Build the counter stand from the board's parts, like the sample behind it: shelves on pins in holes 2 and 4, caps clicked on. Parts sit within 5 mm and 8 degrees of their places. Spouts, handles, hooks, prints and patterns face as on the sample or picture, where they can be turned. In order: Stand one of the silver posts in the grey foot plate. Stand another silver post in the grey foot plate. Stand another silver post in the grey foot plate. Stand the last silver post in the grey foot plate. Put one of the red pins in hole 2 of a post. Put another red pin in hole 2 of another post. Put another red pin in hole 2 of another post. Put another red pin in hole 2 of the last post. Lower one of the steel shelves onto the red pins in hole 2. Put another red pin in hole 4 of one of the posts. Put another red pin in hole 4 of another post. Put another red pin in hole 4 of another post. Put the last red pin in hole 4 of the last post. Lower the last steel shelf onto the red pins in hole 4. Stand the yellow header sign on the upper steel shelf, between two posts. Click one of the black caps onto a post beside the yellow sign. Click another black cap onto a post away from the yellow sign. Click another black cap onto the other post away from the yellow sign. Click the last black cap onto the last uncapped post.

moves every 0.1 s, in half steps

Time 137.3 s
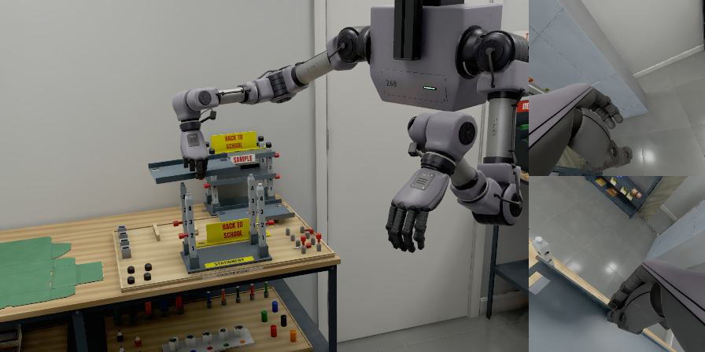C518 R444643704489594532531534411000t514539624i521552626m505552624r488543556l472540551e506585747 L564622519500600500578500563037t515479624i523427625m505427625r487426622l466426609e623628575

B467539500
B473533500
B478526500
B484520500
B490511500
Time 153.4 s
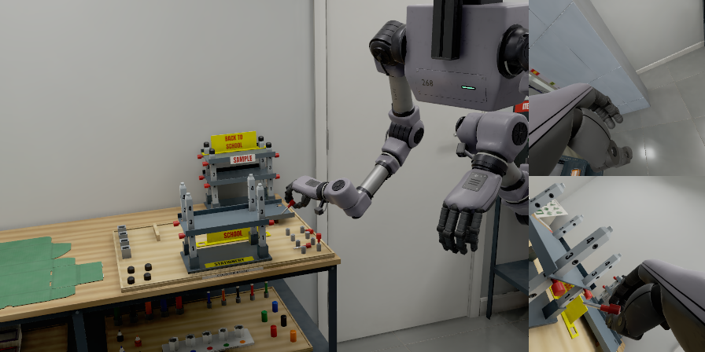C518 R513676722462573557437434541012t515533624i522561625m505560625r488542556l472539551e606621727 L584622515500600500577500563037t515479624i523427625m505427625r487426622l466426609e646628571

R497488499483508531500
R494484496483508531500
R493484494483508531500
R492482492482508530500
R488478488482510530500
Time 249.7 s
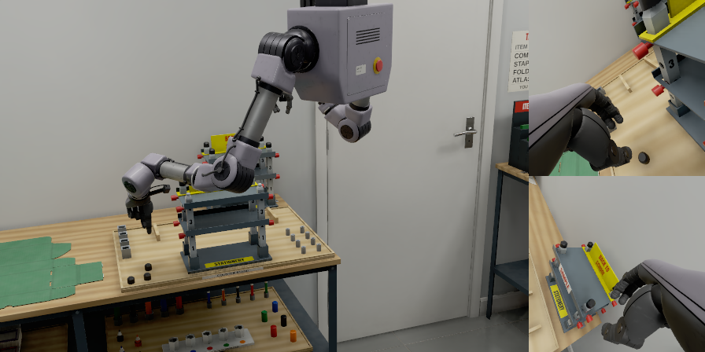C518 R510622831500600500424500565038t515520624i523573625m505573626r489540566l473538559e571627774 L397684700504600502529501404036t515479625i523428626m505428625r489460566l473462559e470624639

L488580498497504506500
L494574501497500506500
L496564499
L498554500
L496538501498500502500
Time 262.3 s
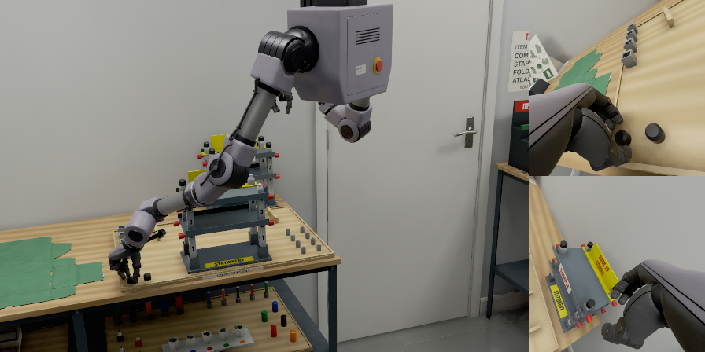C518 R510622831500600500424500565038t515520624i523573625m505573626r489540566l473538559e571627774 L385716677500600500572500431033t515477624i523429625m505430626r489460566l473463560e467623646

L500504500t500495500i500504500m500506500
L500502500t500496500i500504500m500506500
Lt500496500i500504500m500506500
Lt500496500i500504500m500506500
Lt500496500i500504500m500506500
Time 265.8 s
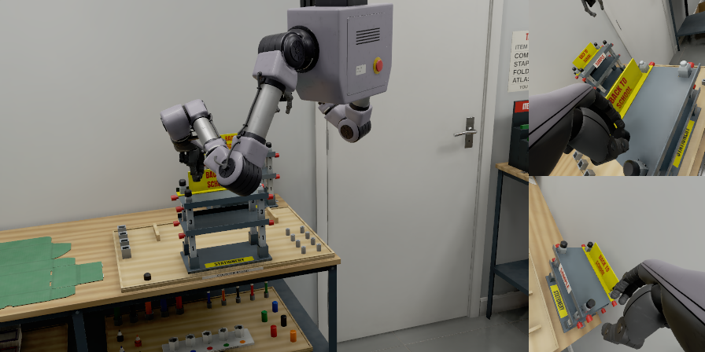C518 R510622831500600500424500565038t515520624i523573625m505573626r489540566l473538559e571627774 L439644701500600497476497403013t515468624i522439625m505440626r488458556l472461551e476617617

hold
B499500499
B494503490
B484508474
B473514457
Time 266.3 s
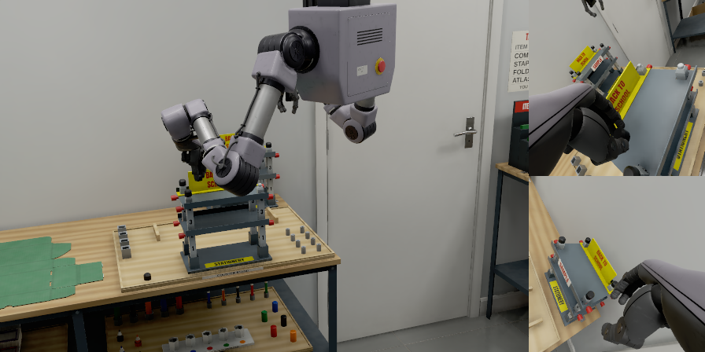C518 R516621830500600500427500568038t515520624i523573625m505573626r489540566l473538559e576627770 L440644702500600497473497404013t515468624i522439625m505440626r488458556l472461551e475617617

Lt504464483m500522487r500499500l500499499 B465519445
B461522438
B461522437
B465519444
B473514457
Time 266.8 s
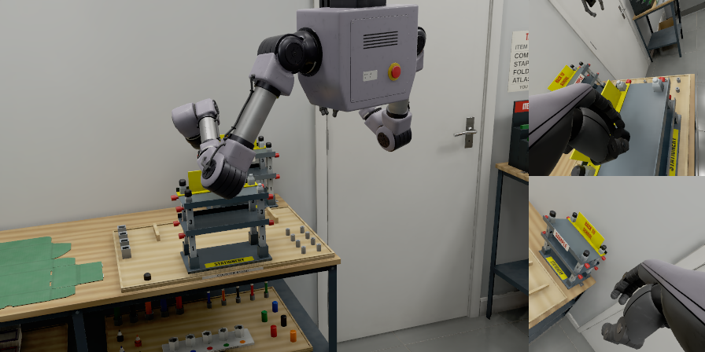C518 R556622810500600500445500583038t515520624i523573625m505573626r489540566l473538559e599627741 L453644704500600496451497413014t515468624i522439625m505440626r488457556l472460550e466617614

B484509473
B493504488
B491501487
B480502473
B467505455
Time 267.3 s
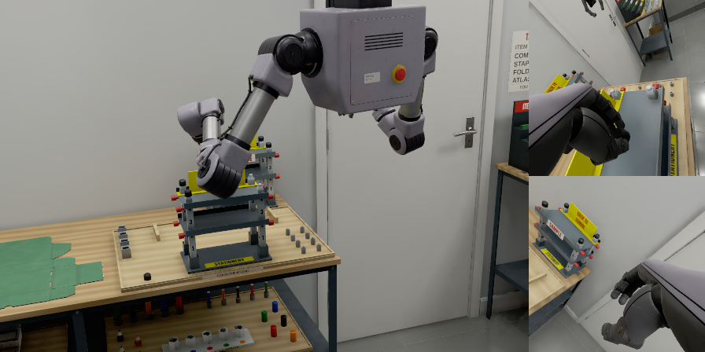C518 R572621801500600500452500588038t515520624i523573625m505573626r489540566l473538559e607627729 L459644705499600497443497418014t515468624i522439625m505440626r488457556l472460550e464617614

B458508443
B455509438
B456509440
B462507448
B471505460
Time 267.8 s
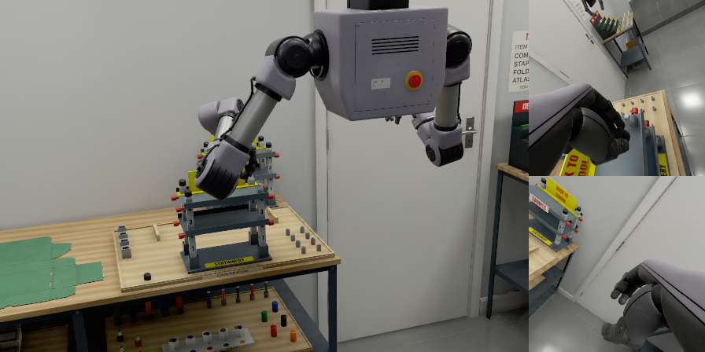C518 R608622773500600500472500596038t515520624i523573625m505573626r489540566l473538559e627627694 L477644703499600497427497432014t515468624i522439625m505440626r488457556l472460550e462617613

B485502479
hold
hold
hold
hold
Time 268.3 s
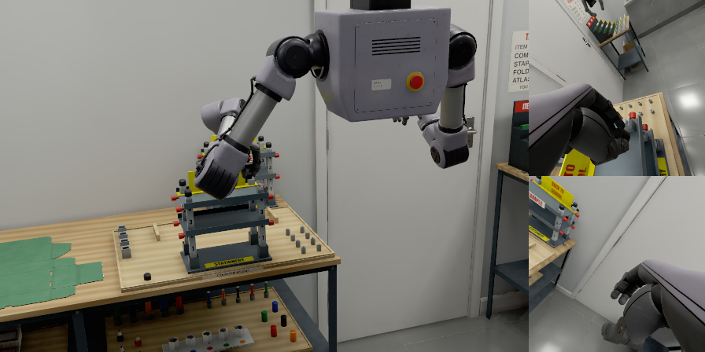C518 R611622770500600500474500597038t515520624i523573625m505573626r489540566l473538559e630627688 L479644703498600497426497433014t515468624i522439625m505440626r488457556l472460550e462617613

hold
L504502505500502500500
L510504509502506499500
L519508513502512499500
L526512519502516499500
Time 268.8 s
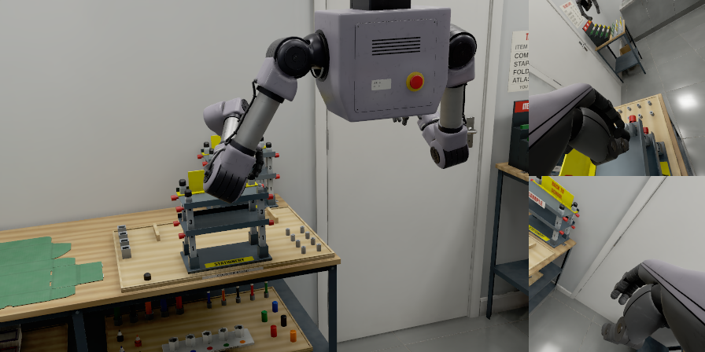C518 R611622770500600500474500597038t515520624i523573625m505573626r489540566l473538559e630627688 L482645705499600498421498438014t515468624i522439625m505440626r488457556l472460550e467621616

L530514524504518498500
L527514521502516499500
L522510515502514499500
L516506511502508499500t503465483m500523486
hold
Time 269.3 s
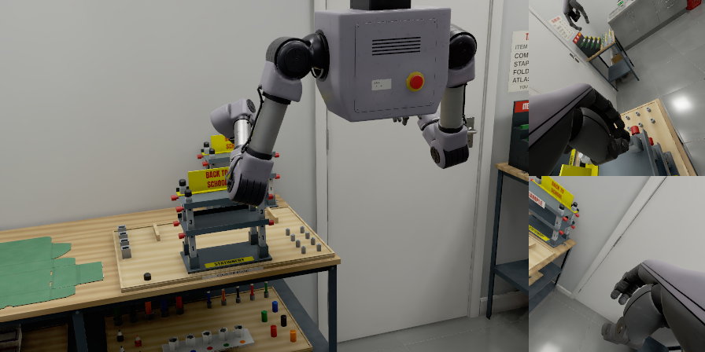C518 R611622770500600500474500597038t515520624i523573625m505573626r489540566l473538559e630627688 L488648710500600500415500448014t515469624i522439625m505441625r488457556l472460550e481629626

hold
hold
hold
hold
Lt506464483i499516493
L500502500
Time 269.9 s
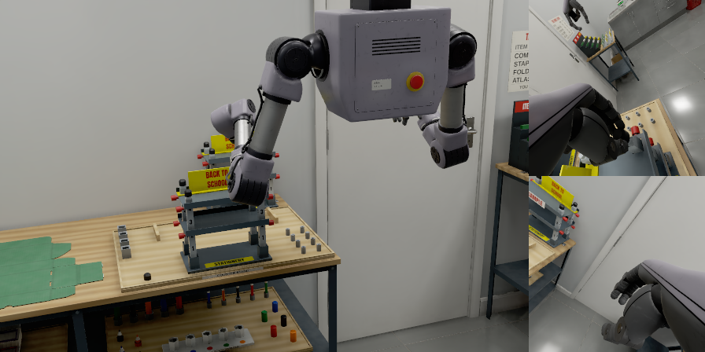C518 R611622770500600500474500597038t515520624i523573625m505573626r489540566l473538559e630627688 L488648710500600500415500448014t514469624i522440625m505441625r488457556l472460550e481629627

L497506499502500499500
L497508499
L497510499501500497500
L500510500
L499512498
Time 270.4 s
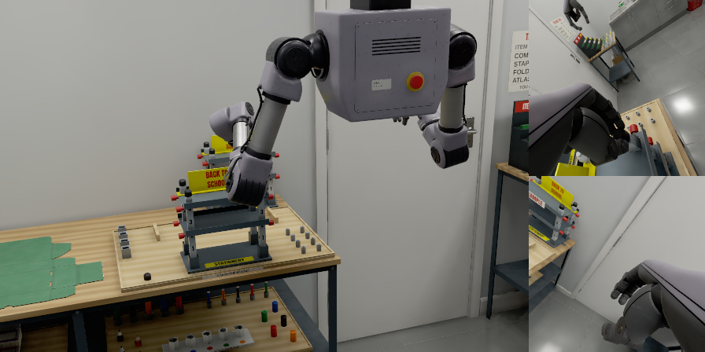C518 R611622770500600500474500597038t515520624i523573625m505573626r489540566l473538559e630627688 L487650710501600501415502448014t514469624i522440625m505441625r488457556l472460550e480628625

L502512499
L502510499
L500506500
hold
hold
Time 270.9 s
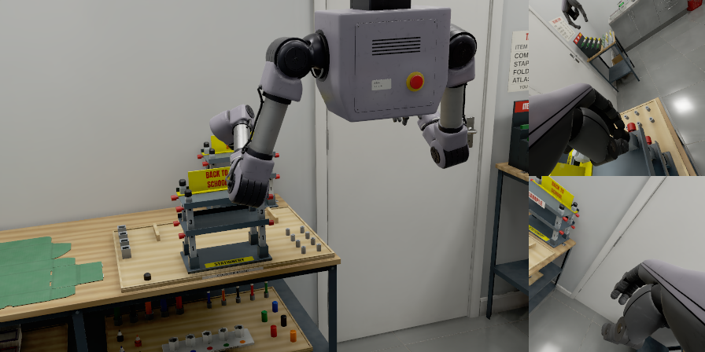C518 R611622770500600500474500597038t515520624i523573625m505573626r489540566l473538559e630627688 L488652710501600501415502448014t514469624i522440625m505441625r488457556l472460550e481629624

hold
L500500500
L500502500t508452472i498523489m500528481
L500506500t508450469i498524488m500529480
L501510497i498525488m500530479
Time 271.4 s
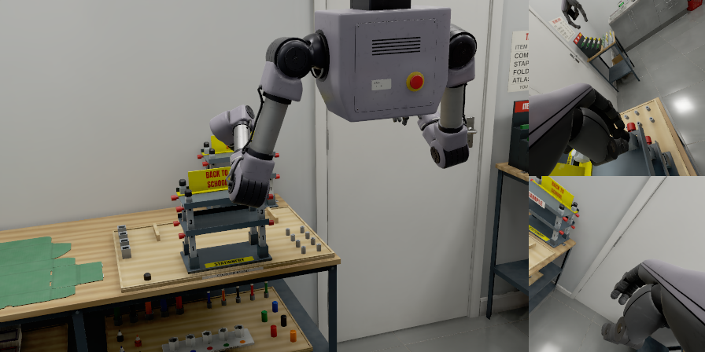C518 R611622770500600500474500597038t515520624i523573625m505573626r489540566l473538559e630627688 L488653710501600501415502448013t514469624i522440625m505441625r488457556l472460550e482629624

L501514497
L500518496
L501522493
L501524493t509449467m500527484
L501524493498500501500
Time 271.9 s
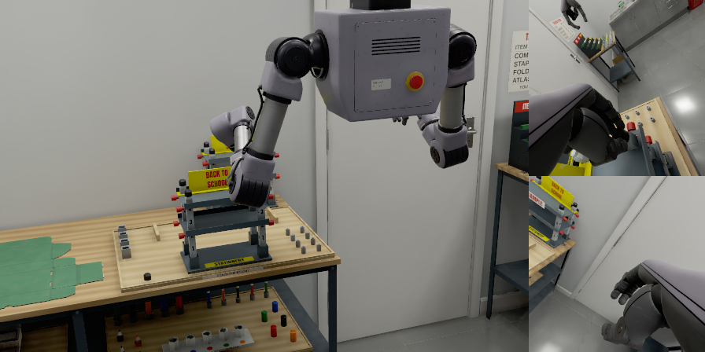C518 R611622770500600500474500597038t515520624i523573625m505573626r489540566l473538559e630627688 L488653710501600502415502448013t513468624i522440625m505440625r488457556l472460550e482629624

hold
hold
L500518496
L500514496
L499506498
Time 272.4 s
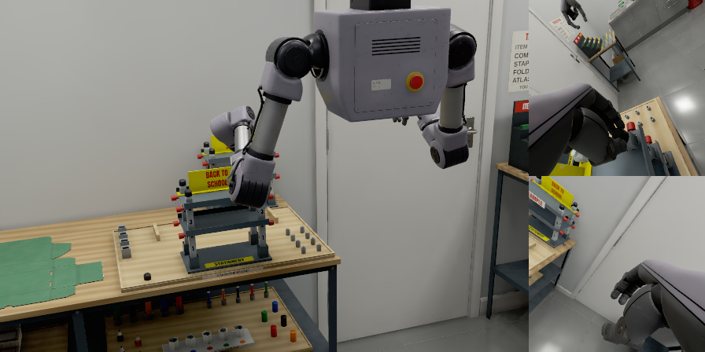C518 R611622770500600500474500597038t515520624i523573625m505573626r489540566l473538559e630627688 L488653710501600502415502448013t512468624i522440625m505440626r488457556l472460550e482629624

L500500500
L500496500
hold
L498496501
hold
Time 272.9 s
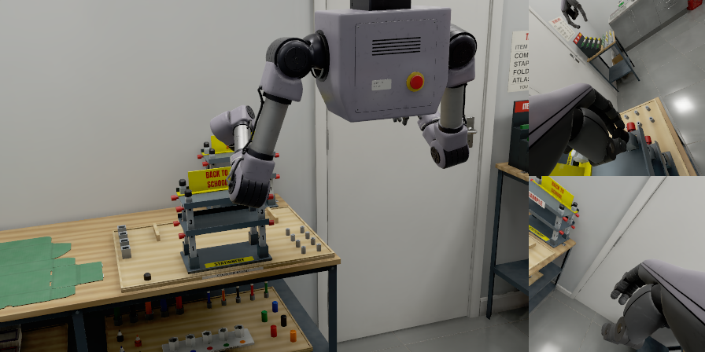C518 R611622770500600500474500597038t515520624i523573625m505573626r489540566l473538559e630627688 L488653710501600501415502448013t512468624i522440625m505439626r488457556l472460550e482629624

hold
hold
L500498500
L500500500t508459479i498520491m500523488
L500502500t503485496i499507498m500508497
L498504501t500501500i500499500m500500501
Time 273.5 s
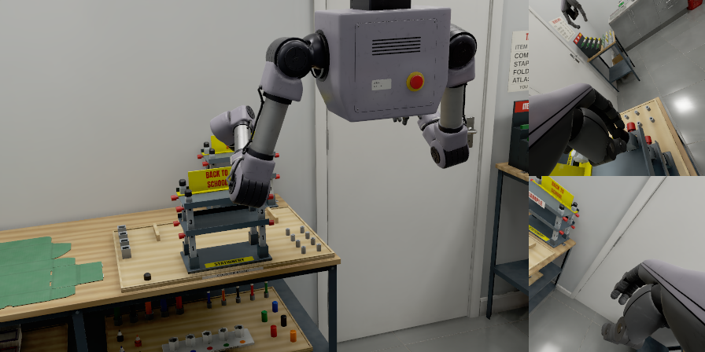C518 R611622770500600500474500597038t515520624i523573625m505573626r489540566l473538559e630627688 L488653710501600502415502448014t512469624i522440625m505439626r488457556l472460550e482629624

Lm500499500
L499502498i500499500
L499496498t500499499i500499500m500499499
L500488500t500502499i500497500m500498499
L500474500t501506500i501493500m500494499r500501503l500501503
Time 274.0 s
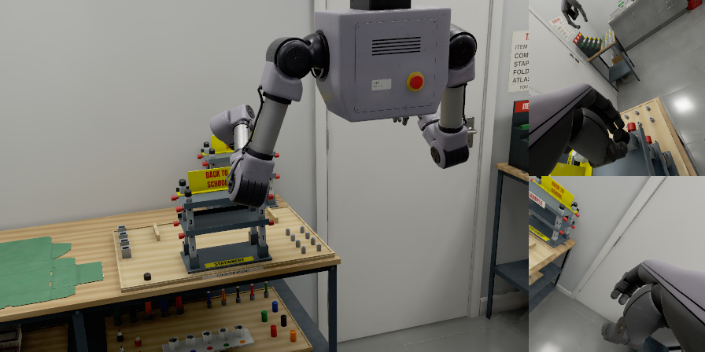C518 R611622770500600500474500597038t515520624i523573625m505573626r489540566l473538559e630627688 L488652710501600501415501448020t512471624i522437625m505436626r488457556l472460550e481629624

L498464496t502509500i501489500m500491499r500502506l500501504
L497462484497498499500t503507501r500503507l500501505
L494470467494494496500t502503501i500496500r500501505l500501505
L489488446491488495500r500500504l500501504
L482510429487484495500i500501500l500501503
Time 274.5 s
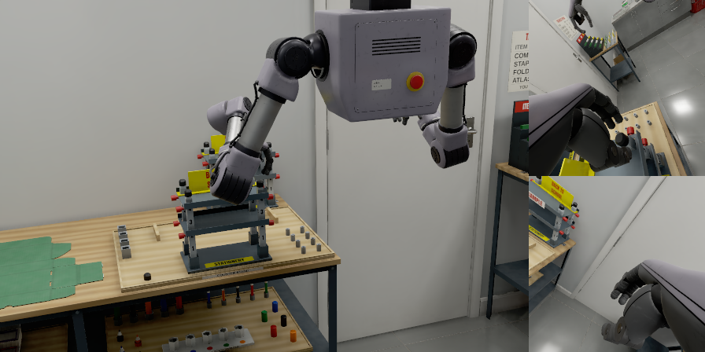C518 R611622770500600500474500597038t515520624i523573625m505573626r489540566l473538559e630627688 L486644703502600498417501444037t514479625i523427625m505427625r489460564l473462557e468622616

L474532422487480495500r500500502
L466550423487476495500
L458564433490474498500l500500501
L451572443494474501500
L444574448496474500500
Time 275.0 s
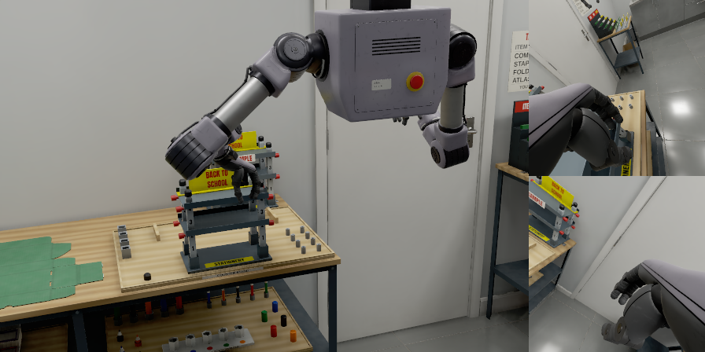C518 R611622770500600500474500597038t515520624i523573625m505573626r489540566l473538559e630627688 L476659683507599488432496427036t515479625i523427625m505427625r489460566l473462559e448595593

L440572454498474501500
L432570460498474501500
L427566464498474501500
L420562467501472502500
L416560469501470502500
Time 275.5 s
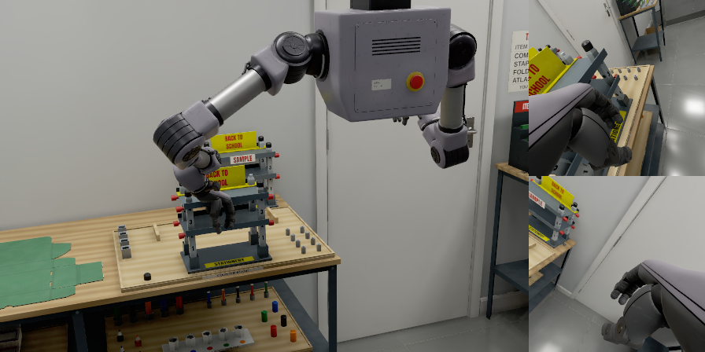C518 R611622770500600500474500597038t515520624i523573625m505573626r489540566l473538559e630627688 L457677672510599488453494412036t515479625i523427625m505427625r489460566l473462560e444585589

L412558473501470502500
L409554481502470504500
L409550487502470505500
L407548493503468507500
L404548501506466508500
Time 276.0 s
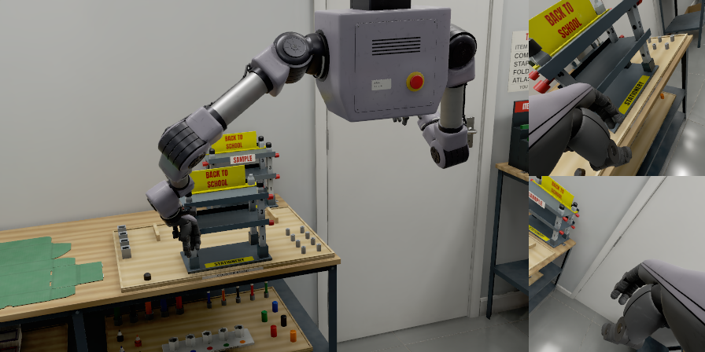C518 R611622770500600500474500597038t515520624i523573625m505573626r489540566l473538559e630627688 L433692667510599493480495402036t515479625i523427625m505427625r489460566l473462560e447591590

L406546509507466510500
L407544521505466511500
L413542530505466511500
L418540538502468510500
L429536542501470508500
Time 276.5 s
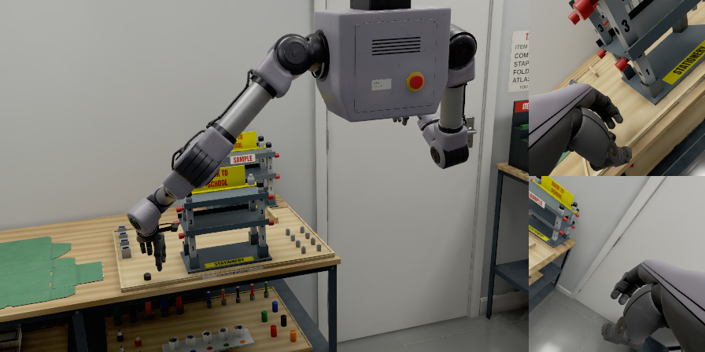C518 R611622770500600500474500597038t515520624i523573625m505573626r489540566l473538559e630627688 L408704673503600500512499401036t515479625i523427625m505427625r489460566l473462560e453607603

L443528545501476506500
L457522541500482504500
L471512533499488503500
L483506521499494503500
L492502508
